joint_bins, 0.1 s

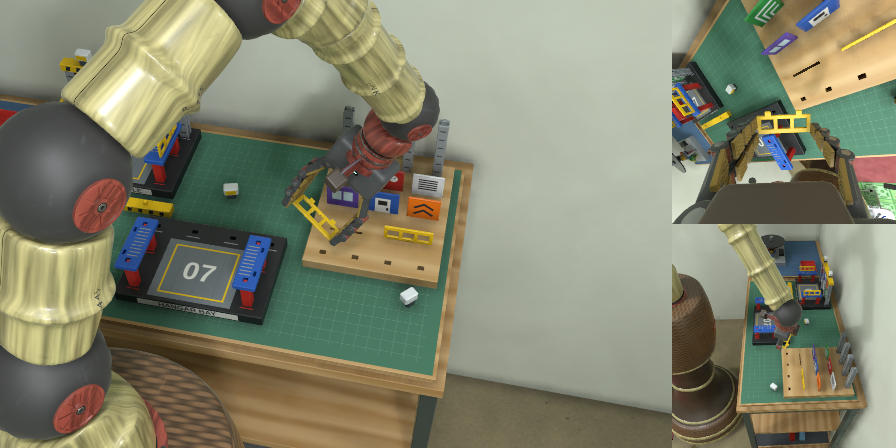R joints 33 22 35 89 31 52 -29, 524 -181 144, 2 46 -89, -45 -79 -42, 83. Torso joints 289. Base. Camera -284 -338 1094, 64 10 -76, 16 -99 1

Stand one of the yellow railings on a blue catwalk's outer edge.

131 132 127 127 133 136 133 140 128 128 128 128
